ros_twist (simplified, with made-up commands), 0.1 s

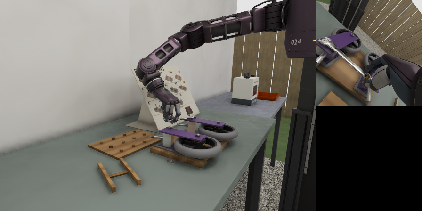R 481 -210 98, -2 2 -100, -49 87 3, 13, tips 13 26 104, 21 51 105, 6 51 105, -9 36 47, -18 35 42. Base. Camera 836 448 307, -41 -89 -21, -91 42 1

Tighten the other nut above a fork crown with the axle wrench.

twist: {linear: {x: 0.016, y: -0.080, z: 0.002}, angular: {x: 0.00, y: 0.01, z: -0.52}}
gripper: {position: 0.001}
thumb: {thumb_x: 0.000, thumb_y: 0.000, thumb_z: 0.000}
index: {index_x: 0.000, index_y: 0.000, index_z: 0.000}
middle: {middle_x: 0.000, middle_y: 0.000, middle_z: 0.000}
ring: {ring_x: 0.000, ring_y: 0.000, ring_z: 0.000}
little: {little_x: 0.000, little_y: 0.000, little_z: 0.000}
cmd_vel: {linear: {x: 0.000, y: 0.000}, angular: {z: 0.00}}
